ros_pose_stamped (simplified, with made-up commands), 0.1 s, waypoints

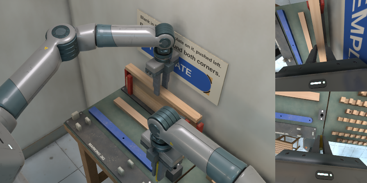R 480 -59 935, -3 0 -100, 0 -100 0, 12. L 746 201 945, 1 0 -100, 100 0 1, 33. Base. Camera 86 -416 1861, 46 52 -72, 75 -66 -1
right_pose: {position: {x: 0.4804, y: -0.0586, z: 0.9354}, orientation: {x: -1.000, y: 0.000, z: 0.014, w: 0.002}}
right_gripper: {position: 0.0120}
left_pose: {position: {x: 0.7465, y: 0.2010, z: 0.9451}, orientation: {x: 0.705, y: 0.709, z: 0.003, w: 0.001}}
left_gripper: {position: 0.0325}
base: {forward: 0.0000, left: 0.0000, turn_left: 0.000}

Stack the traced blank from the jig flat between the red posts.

right_pose: {position: {x: 0.4801, y: -0.0587, z: 0.9352}, orientation: {x: -1.000, y: 0.005, z: 0.009, w: 0.003}}
right_gripper: {position: 0.0003}
left_pose: {position: {x: 0.7463, y: 0.2012, z: 0.9323}, orientation: {x: 0.707, y: 0.707, z: 0.002, w: -0.002}}
left_gripper: {position: 0.0224}
base: {forward: 0.0001, left: -0.0005, turn_left: 0.000}
